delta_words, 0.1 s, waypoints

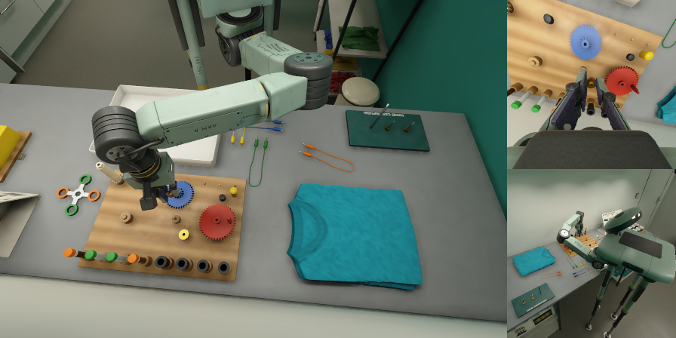R -211 551 206, -1 100 0, 99 1 17, 15. Base. Camera 720, 0 90 44, 100 0 0

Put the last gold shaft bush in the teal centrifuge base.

R right 162 up 40 away 78 tipaway 0 close 15 B500500500
